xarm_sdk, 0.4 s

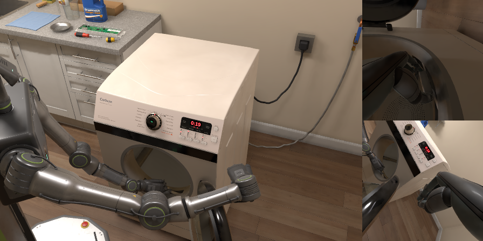R 831 -352 841, 29 20 -94, 13 96 25, 0, tips 18 49 147, 25 62 149, 5 60 148, -15 62 145, -33 64 130. L 657 160 353, 56 54 -63, -71 70 -3, 50, tips 17 -8 148, 17 -99 149, 8 -53 75, -12 -51 67, -26 -50 61. Camera 283 -1181 1967, 27 73 -62, 93 -37 -3
right.set_servo_cartesian([830.6, -352.3, 840.7, 165.1, 14.5, 168.3])
right.set_gripper_position(0)
right.move_thumb(17.7, 49.1, 147.3)
right.move_index(25.5, 61.6, 149.3)
right.move_middle(4.9, 60.1, 148.3)
right.move_ring(-14.6, 61.6, 144.8)
right.move_little(-32.7, 63.7, 130.2)
left.set_servo_cartesian([656.9, 159.9, 353.2, -177.5, 50.8, -132.8])
left.set_gripper_position(374)
left.move_thumb(17.1, -8.3, 148.0)
left.move_index(17.2, -99.4, 149.2)
left.move_middle(8.0, -53.1, 74.8)
left.move_ring(-11.8, -50.9, 66.8)
left.move_little(-25.8, -49.6, 60.8)

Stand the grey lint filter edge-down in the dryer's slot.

right.set_servo_cartesian([830.4, -352.2, 838.5, 165.1, 14.6, 168.2])
right.set_gripper_position(3)
right.move_thumb(17.7, 52.4, 146.4)
right.move_index(24.9, 58.6, 148.5)
right.move_middle(5.1, 59.4, 148.4)
right.move_ring(-14.6, 62.4, 144.8)
right.move_little(-32.6, 63.7, 130.2)
left.set_servo_cartesian([656.3, 159.1, 351.5, -177.2, 50.9, -132.6])
left.set_gripper_position(265)
left.move_thumb(17.9, -40.2, 144.0)
left.move_index(20.2, -67.9, 144.4)
left.move_middle(8.0, -53.2, 74.7)
left.move_ring(-12.0, -50.5, 67.0)
left.move_little(-25.4, -49.2, 60.8)
